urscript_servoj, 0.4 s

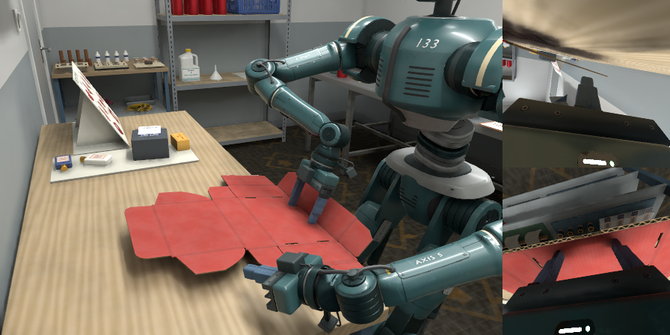R joints 77 20 -115 122 -138 81 -67, 342 -42 13, 38 0 -93, -1 100 0, 88. L joints 46 46 -64 66 -28 42 -101, 586 192 62, 45 -85 -28, 89 46 0, 0. Torso joints 425. Base. Camera 816 717 517, -36 -84 -40, -92 40 1
servoj([1.3440, 0.3419, -2.0117, 2.1206, -2.4142, 1.4053, -1.1640]) # right
rq_move(51) # right
servoj([0.7977, 0.7945, -1.1238, 1.1560, -0.4915, 0.7374, -1.7574]) # left
rq_move(255) # left
set_torso([0.425])
set_base([0.000, 0.000, 0.0000])

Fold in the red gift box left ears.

servoj([1.3322, 0.3336, -2.0222, 2.0992, -2.4223, 1.3971, -1.1675]) # right
rq_move(50) # right
servoj([0.8169, 0.6581, -1.1266, 0.9539, -0.4831, 0.7846, -1.8287]) # left
set_base([0.000, 0.000, -0.0001])
